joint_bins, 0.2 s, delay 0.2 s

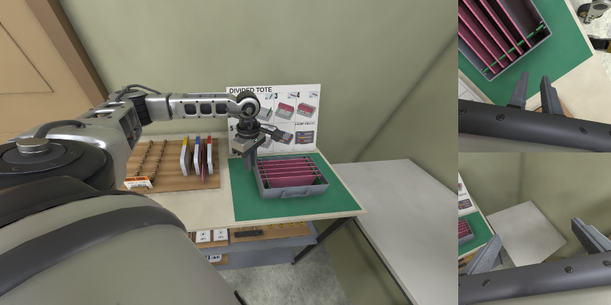R joints 19 110 36 116 -77 76 9, 376 -330 559, 87 4 -50, 27 -88 39, 110. L joints 69 60 -74 109 -94 83 -45, 415 236 114, 0 -17 -98, -100 4 0, 20. Torso joints 445. Base. Head 42 43. Camera 102 55 501, 55 49 -68, 67 -75 0

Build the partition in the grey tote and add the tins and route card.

128 128 128 128 128 128 128 255 124 147 129 136 134 129 90 46 128 128 128 128 128 128
